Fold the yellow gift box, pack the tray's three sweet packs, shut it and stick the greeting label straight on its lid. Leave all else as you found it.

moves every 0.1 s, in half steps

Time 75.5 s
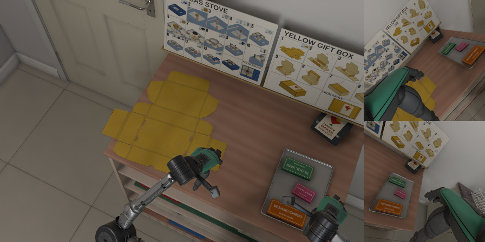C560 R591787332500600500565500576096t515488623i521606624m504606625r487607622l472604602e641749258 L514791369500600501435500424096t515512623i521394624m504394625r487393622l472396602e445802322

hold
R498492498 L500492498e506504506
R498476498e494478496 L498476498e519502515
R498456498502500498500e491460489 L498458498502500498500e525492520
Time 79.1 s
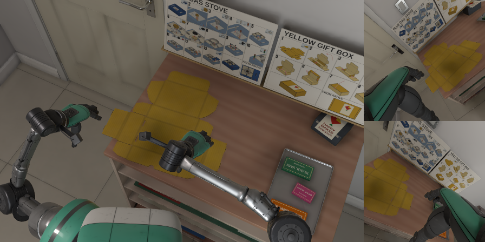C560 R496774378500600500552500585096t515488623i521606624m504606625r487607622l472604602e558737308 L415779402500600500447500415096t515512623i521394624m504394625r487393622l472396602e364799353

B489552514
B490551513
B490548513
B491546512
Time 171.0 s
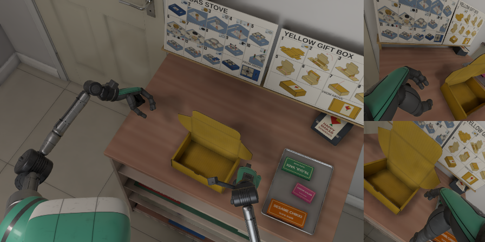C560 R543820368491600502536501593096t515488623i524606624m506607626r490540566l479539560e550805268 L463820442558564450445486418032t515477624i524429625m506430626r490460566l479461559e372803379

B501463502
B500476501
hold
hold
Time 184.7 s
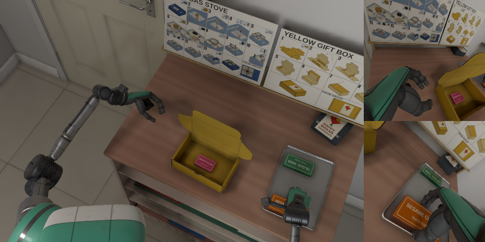C560 R589850362500600500542500591062t515502624i524579625m507580626r490540566l478540559e558807258 L469821439559564450445486418032t515477624i524429625m506430626r490460566l479461559e381803374

Ri500495500m500495500
Ri500495500m500495500
Ri500495500m500495500
Ri500495500m500495500
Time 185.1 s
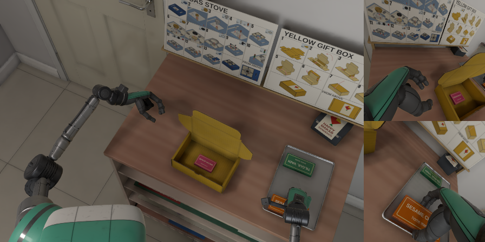C560 R589850362500600500542500591056t515502624i524574626m506574626r490540566l478540559e558807258 L469821439559564450445486418032t515477624i524429625m506430626r490460566l479461559e381803374

Ri500499500m500494500
Rt500504501i500499500m500499500
R500502498t500510501i499497500m500499499r500500499
R498486498t500515500i499495499m500497498r500500497l501500498
R498464500t500515500i499494499m500494498
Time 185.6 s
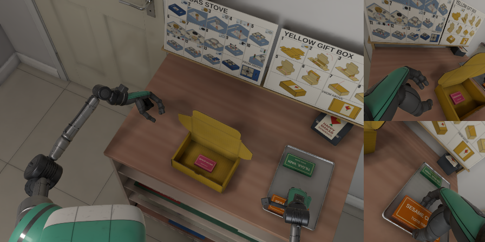C560 R588850362500600500542500591054t515504624i524573626m507573625r490540565l478540559e558806257 L469821439559564450445486418032t515477624i524429625m506430626r490460566l479461559e381803374

R494430504r500500497l501501497
R483410507500502500500i500493498r500500497
R455420515500504500500r500500497l500500498
R424448527500506500500t501513500r500500497l500500498
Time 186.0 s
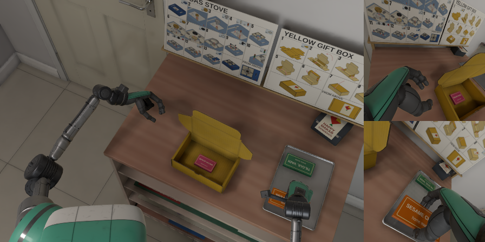C560 R585835363500600500543500590053t515505624i524573625m507573625r490540561l479540556e560803259 L469821439559564450445486418032t515477624i524429625m506430626r490460566l479461559e381803374

R405472534500506500500
R401480535500506500500i499494499m499494498r500501497l500501498
R401484537500506500500
R401486539500506500500
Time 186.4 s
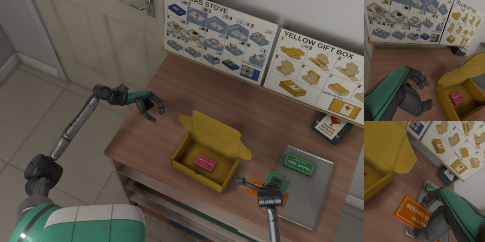C560 R565830370500600500547500588053t515505624i524573625m506573625r491541558l478541553e558807267 L469821439559564450445486418032t515477624i524429625m506430626r490460566l479461559e381803374

R403490541500504500500r499501499l500501498
R405492545500504502500e475516568
R408494552500504500500
R412496556500504500500r500501499
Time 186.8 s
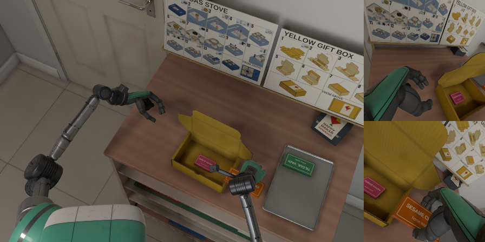C560 R546828380500600500550500587053t515505624i524573625m506573625r490541557l478542551e553811281 L469821439559564450445486418032t515477624i524429625m506430626r490460566l479461559e381803374

R412500560
R412500560
R412502560
R414502558
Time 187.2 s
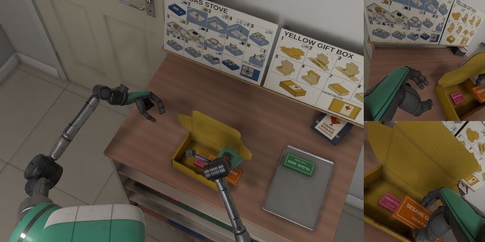C560 R528828392500600500551500586053t515505624i524573625m506573625r490542556l478542551e543813297 L469821439559564450445486418032t515477624i524429625m506430626r490460566l479461559e381803374

R424514559
R438522556
R463520536
hold
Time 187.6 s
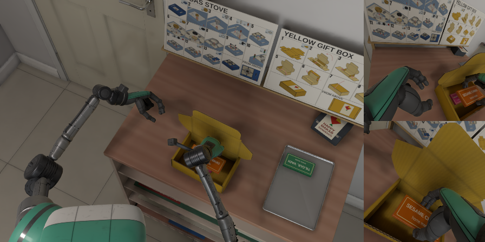C560 R515832403500600499551501586053t515505624i524573625m506573625r490542556l478542551e534813307 L469821439559564450445486418032t515477624i524429625m506430626r490460566l479461559e381803374

R500500500
hold
hold
R500498498500502500500
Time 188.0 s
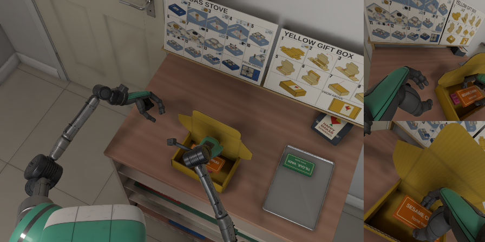C560 R515832403500600500551500586053t515505624i524573625m506573625r490542556l478542551e534813307 L469821439559564450445486418032t515477624i524429625m506430626r490460566l479461559e381803374

R502512500
R502536502e503504492
R504556504
R504560504
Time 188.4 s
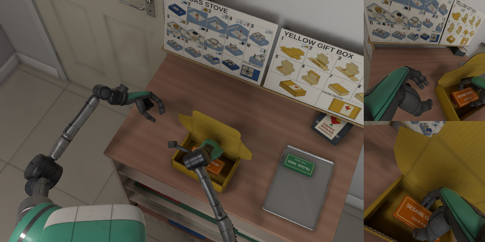C560 R515840404500600500551500586053t515505624i524573625m506573625r490542556l478542551e534814306 L469821439559564450445486418032t515477624i524429625m506430626r490460566l479461559e381803374

R502552504
R500536502
R500520500t500506500i500497499m500497499
R500508500t499500500i500499500m500499500
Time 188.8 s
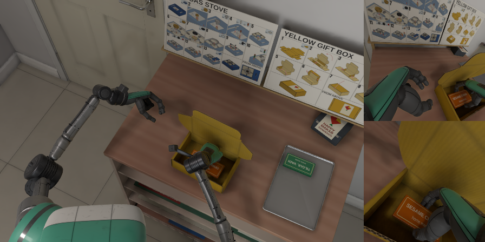C560 R515847404500600500551500586054t515504624i524573625m506573625r490542556l478542551e533816304 L469821439559564450445486418032t515477624i524429625m506430626r490460566l479461559e381803374

Rt500499500i500501500m500501500
Rt500499500i500502500m500502500
Rt500499500i500503500m500503500
Rt500498500i500503500m500503500
